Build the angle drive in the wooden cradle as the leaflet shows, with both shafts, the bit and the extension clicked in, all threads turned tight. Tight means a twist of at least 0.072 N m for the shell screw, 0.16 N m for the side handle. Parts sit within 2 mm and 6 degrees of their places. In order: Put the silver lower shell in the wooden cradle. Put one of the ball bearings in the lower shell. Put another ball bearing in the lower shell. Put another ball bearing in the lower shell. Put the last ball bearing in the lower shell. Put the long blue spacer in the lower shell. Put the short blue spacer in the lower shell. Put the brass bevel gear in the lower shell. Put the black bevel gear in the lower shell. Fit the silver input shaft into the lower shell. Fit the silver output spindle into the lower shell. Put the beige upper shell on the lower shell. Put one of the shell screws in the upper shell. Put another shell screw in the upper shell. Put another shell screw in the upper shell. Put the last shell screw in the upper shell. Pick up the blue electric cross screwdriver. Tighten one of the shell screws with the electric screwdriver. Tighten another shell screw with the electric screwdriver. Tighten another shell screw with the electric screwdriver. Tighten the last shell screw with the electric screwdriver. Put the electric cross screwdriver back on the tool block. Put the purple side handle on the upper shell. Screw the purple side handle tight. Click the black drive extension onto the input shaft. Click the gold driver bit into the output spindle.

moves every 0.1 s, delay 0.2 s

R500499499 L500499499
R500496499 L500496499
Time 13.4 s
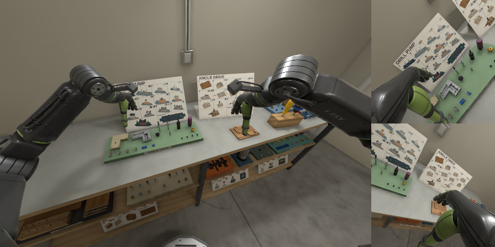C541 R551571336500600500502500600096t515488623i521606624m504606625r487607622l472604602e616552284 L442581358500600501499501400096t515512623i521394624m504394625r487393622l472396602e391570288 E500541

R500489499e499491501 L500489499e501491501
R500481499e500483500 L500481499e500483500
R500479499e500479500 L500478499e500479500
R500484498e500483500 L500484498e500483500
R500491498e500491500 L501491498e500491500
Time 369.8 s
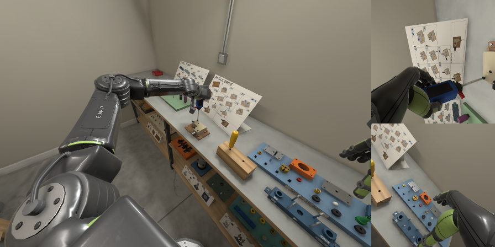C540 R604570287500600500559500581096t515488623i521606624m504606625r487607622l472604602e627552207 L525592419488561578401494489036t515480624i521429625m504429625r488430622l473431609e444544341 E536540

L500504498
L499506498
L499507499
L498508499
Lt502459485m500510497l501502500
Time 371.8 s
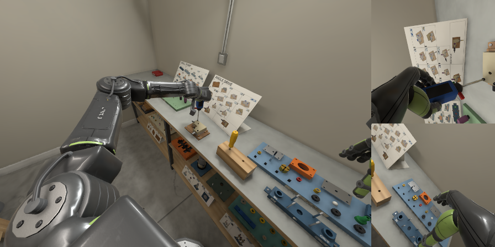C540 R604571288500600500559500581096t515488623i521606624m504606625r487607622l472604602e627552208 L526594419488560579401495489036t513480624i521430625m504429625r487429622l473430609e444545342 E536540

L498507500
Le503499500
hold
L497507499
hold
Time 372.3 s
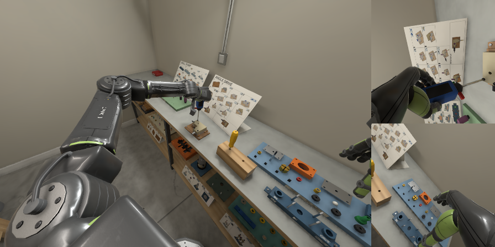C540 R604570288500600500559500581096t515488623i521606624m504606625r487607622l472604602e627551208 L526594419488560579401495489036t513480624i521430625m504429625r487429622l473430609e445545342 E536540

hold
hold
L498507499t506459485r500505499l500503499
hold
L498507499
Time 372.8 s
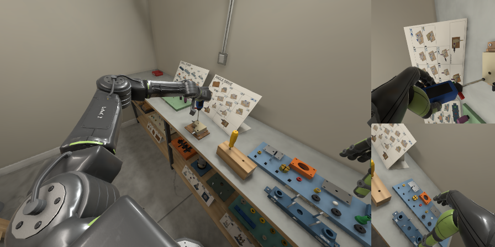C540 R604570288500600500559500581096t515488623i521606624m504606625r487607622l472604602e627551208 L526594419488560579401495489036t514480624i521430625m504429625r487429622l472430609e445544341 E536540

hold
hold
hold
hold
hold
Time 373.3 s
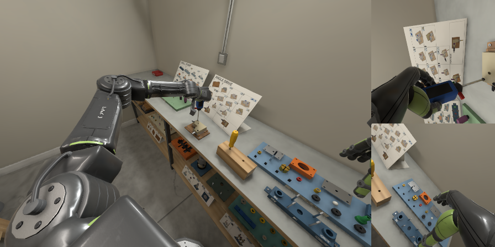C540 R604570288500600500559500581096t515488623i521606624m504606625r487607622l472604602e627551209 L526594419488560579401495489036t514480624i521430625m504429625r486429622l472430609e445544342 E536540

hold
hold
hold
hold
hold
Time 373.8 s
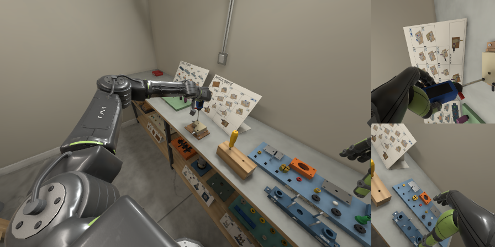C540 R604570288500600500559500581096t515488623i521606624m504606625r487607622l472604602e627551208 L526594419488560579401495489036t514480624i521430625m504429625r486430622l472430609e445544342 E536540

hold
hold
hold
hold
L498507501t503462486i500524493m500512496r501505499l501503500
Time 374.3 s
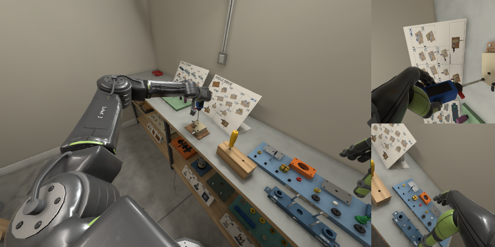C540 R604570288500600500559500581096t515488623i521606624m504606625r487607622l472604602e627552209 L526594419487560579401495488035t516479624i520428626m504429625r486430622l472430609e445544342 E536540

hold
hold
Lt501462486i500525492m501513495r501506499l502503500
hold
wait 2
L498508500t500462486r501507498
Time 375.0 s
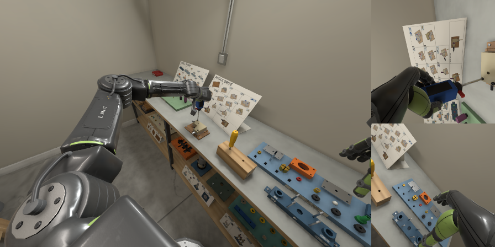C540 R604570288500600500559500581096t515488623i521606624m504606625r487607622l472604602e627552209 L526594419486560579401494487035t517478623i520427626m504428626r487430622l473430609e445544342 E536540

hold
hold
Lt499462487
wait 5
L499503500500498500500
L500500501500493500500t498462487
L501498501500490499500
L501497500500490499500
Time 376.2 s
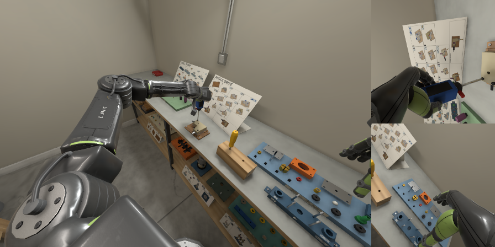C540 R604570288500600500559500581096t515488623i521606624m504606625r487607622l472604602e627552209 L526594419484560578401494484035t517479624i520427626m504429625r487430622l472431609e446544342 E536540

L500496498500499499500t499460485i500522494m501511496r500506499
L498496498500506499500
L498495498501500500500
L500495499501492500500
L501494498501498500500
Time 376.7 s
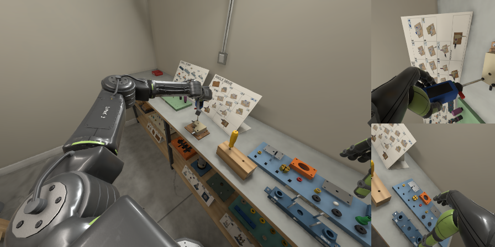C540 R604570287500600500559500581096t515488623i521606624m504606625r487607622l472604602e626551208 L525593419478561576403494477036t515480624i521429626m504430625r487430622l473431609e447545341 E536540

L499495498500507500500
L499496498500504500500
L500497499500497500500
L501497498500498500500
L500495498500502500500
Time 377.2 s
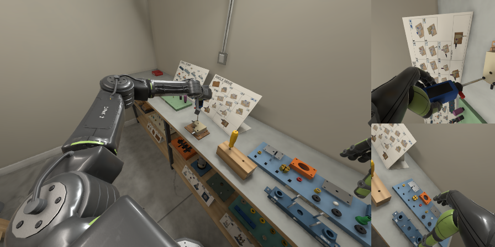C540 R604570287500600500559500581096t515488623i521606624m504606625r487607622l472604602e627551208 L525592419477561576403494475036t515480624i522429626m505430625r487431622l473431609e448544341 E536540

hold
hold
hold
hold
hold
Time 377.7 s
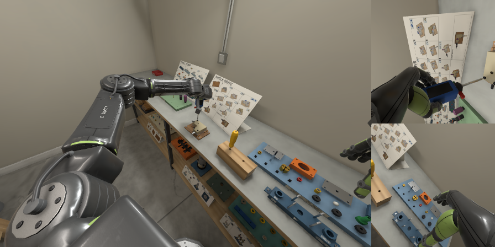C540 R604570287500600500559500581096t515488623i521606624m504606625r487607622l472604602e627551208 L525591419477561576403494476036t515480624i522429626m505430625r487431622l473431609e447544341 E536540

hold
hold
L500499498
hold
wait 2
L499493497501501500500
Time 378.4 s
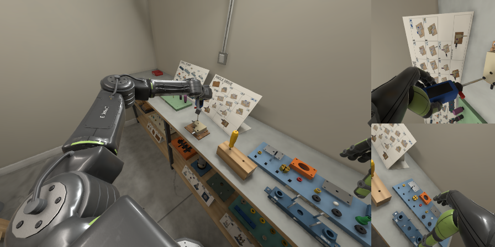C540 R604570287500600500559500581096t515488623i521606624m504606625r487607622l472604602e627551208 L526592419477561576403494476036t515480624i522429626m505430625r487431622l473431609e447544341 E536540

L496489495501503500500e494493498
L487490490500508499500
L480494486499512498500
L481499487500511499500
L487499490500508499500
L494500494t500459485i499521493r501507498l499502500
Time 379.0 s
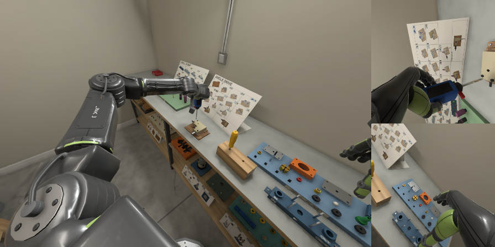C540 R604570287500600500559500581096t515488623i521606624m504606625r487607622l472604602e626551208 L521589416486561578401495486036t515480624i522429626m505430625r487431622l473431609e438543339 E536540

L499499498500502500500
hold
Lr501506498l501503499
hold
hold
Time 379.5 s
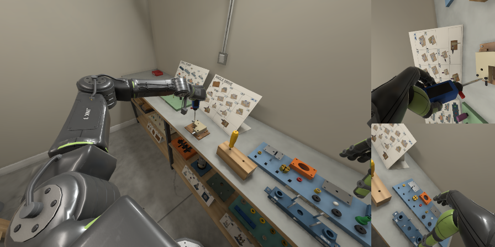C540 R604570288500600500559500581096t515488623i521606624m504606625r487607622l472604602e627551208 L519590414493561579400496494036t515480624i521430625m505430625r487431622l472431609e433543338 E536540

L499497498
L499496498
hold
hold
L500498498
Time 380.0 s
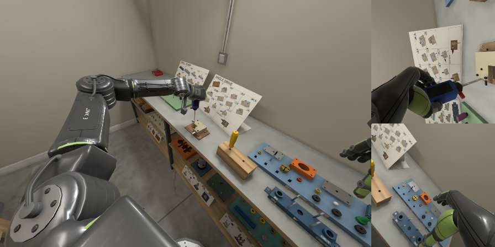C540 R604570288500600500559500581096t515488623i521606624m504606625r487607622l472604602e627551208 L518590414493561579400496494036t515481624i521430625m505430625r488431622l473432609e433543338 E536540

hold
L499500497
L499504497
L499505497501500500500
L499504498r500505499l500502500
L500503498
L500503498
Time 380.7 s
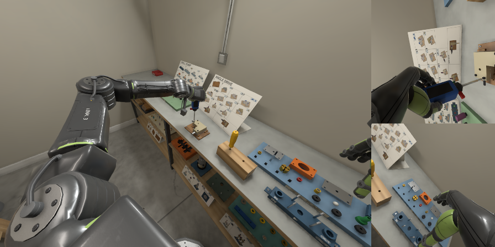C540 R604570288500600500559500581096t515488623i521606624m504606625r487607622l472604602e627551208 L518592413493561579400496494036t515481624i521430625m505430625r488431622l473432609e432545338 E536540

L500503498
L499506498
L499506499
L499506499
hold
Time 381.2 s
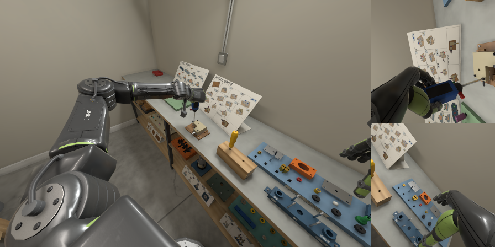C540 R604570288500600500559500581096t515488623i521606624m504606625r487607622l472604602e627552208 L518593414494560580400497494036t514481624i521430625m504430625r487430622l473431609e433546338 E536540

L498506500
Lt503459485m500510497
L498506499
hold
L498506499
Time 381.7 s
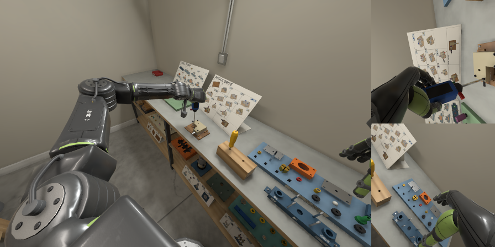C540 R604570288500600500559500581096t515488623i521606624m504606625r487607622l472604602e627552208 L518593414494560580400497494036t514481624i521430625m504430625r487430622l472431609e433546338 E536540

hold
hold
L498506499
hold
L498507499
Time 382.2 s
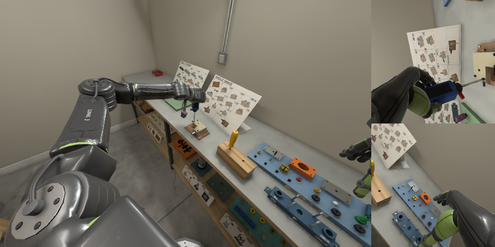C540 R604570288500600500559500581096t515488623i521606624m504606625r487607622l472604602e627552208 L518593414494560580400497494036t514480624i521430625m504430625r487430622l472431609e433546339 E536540

hold
hold
hold
hold
Lt504459485
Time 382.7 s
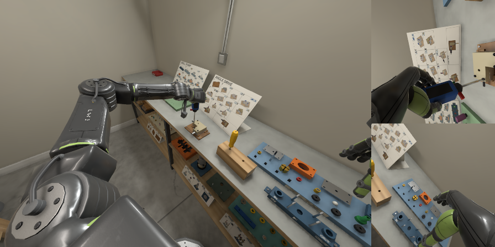C540 R604570288500600500559500581096t515488623i521606624m504606625r487607622l472604602e627552209 L518593414494560580400497494036t514481624i521430625m504430625r487430622l472431609e433546339 E536540

hold
hold
L498507499
hold
hold
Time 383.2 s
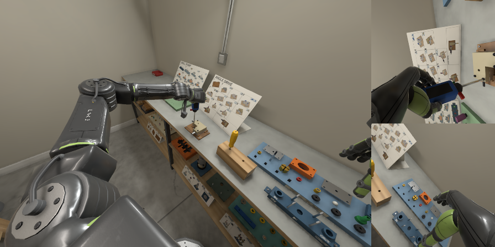C540 R604570288500600500559500581096t515488623i521606624m504606625r487607622l472604602e627552208 L518593414494560580400497494036t514480624i521430625m504430625r487430622l472431609e433546339 E536540

hold
hold
hold
L498507499
Lt505459485
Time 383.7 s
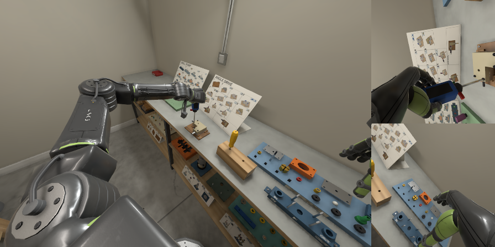C540 R604570288500600500559500581096t515488623i521606624m504606625r487607622l472604602e627552208 L518594414494560580400497494036t514481624i521430625m504430625r487430622l472431609e433546339 E536540

hold
hold
hold
hold
hold
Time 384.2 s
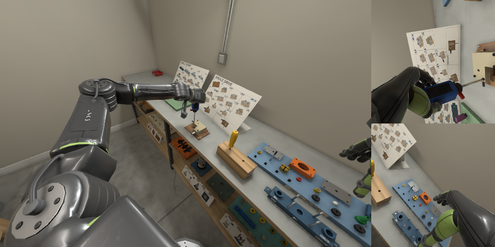C540 R604570288500600500559500581096t515488623i521606624m504606625r487607622l472604602e627552209 L518594414493560580400497494036t514481624i521430625m504430625r487430622l472431609e433546339 E536540

hold
hold
hold
L498505500
hold
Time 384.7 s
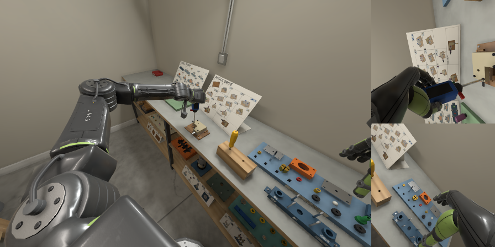C540 R604570288500600500559500581096t515488623i521606624m504606625r487607622l472604602e627552208 L518594414493560580400497494036t515480624i521430625m504430625r487430622l472431609e433546339 E536540

hold
hold
hold
hold
hold
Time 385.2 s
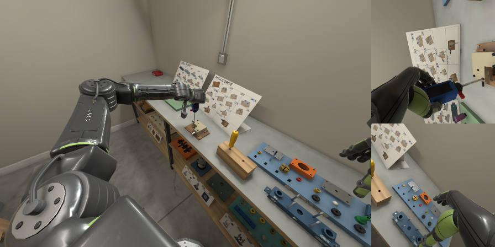C540 R604570288500600500559500581096t515488623i521606624m504606625r487607622l472604602e627552208 L518594414493560580400497494036t515480624i521429625m504430625r487430622l472431609e433546339 E536540

L498506499
hold
Lt500462486i499525492m501512495l502503499
hold
hold
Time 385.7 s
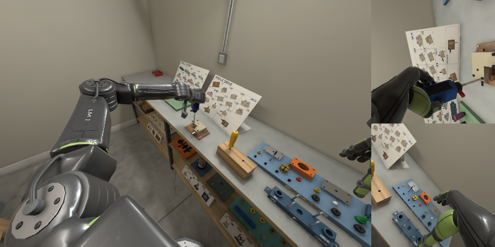C540 R604570288500600500559500581096t515488623i521606624m504606625r487607622l472604602e627552209 L518594414491560579400496492035t518478624i521427626m504429626r487430622l472431609e433546339 E536540

hold
hold
hold
Lt499462486r501506498l502502500
hold
hold
Lt498462486
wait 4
L500502499500498500500t497463486i501525492m501513495
L501498500500493500500
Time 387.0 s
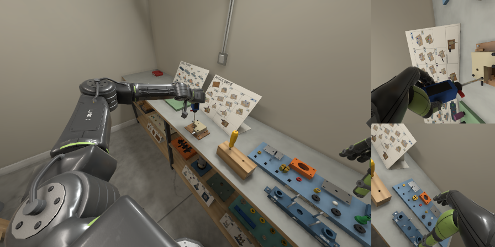C540 R604570288500600500559500581096t515488623i521606624m504606625r487607622l472604602e627552209 L518594414491560579400496492035t517478624i519427626m504429625r487430622l473431609e434546339 E536540

L502497500500490499500
L502496499500490499500
L500495498500498499500t498461486i500523493m501512496r500505499l500502500
L498495497500506500500
L499495498501500500500e502496500
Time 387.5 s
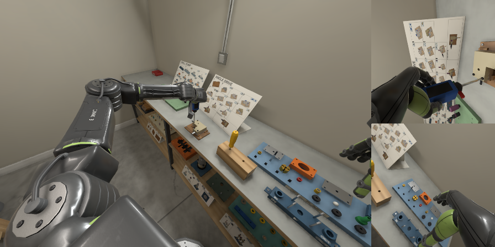C540 R604570288500600500559500581096t515488623i521606624m504606625r487607622l472604602e627551208 L518594413480561577403496478036t515480624i521429625m504429625r487430622l474431609e437547339 E536540

L501495498501492500500
L502496498500498500500t499459485i498521494m500511496
L500496498500507500500
L498496499500504500500
L499496499500497500500
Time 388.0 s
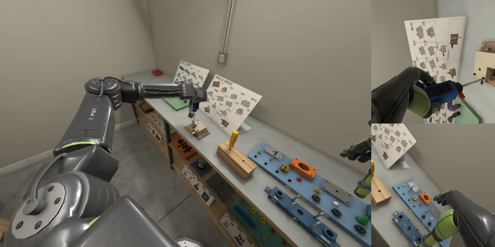C540 R604570288500600500559500581096t515488623i521606624m504606625r487607622l472604602e627551208 L518592413481561577402496479036t514480624i521429625m505429625r487430622l473430609e437545339 E536540

L501495498500497500500
L501495498501501500500
hold
L499497498500501500500
L499498498
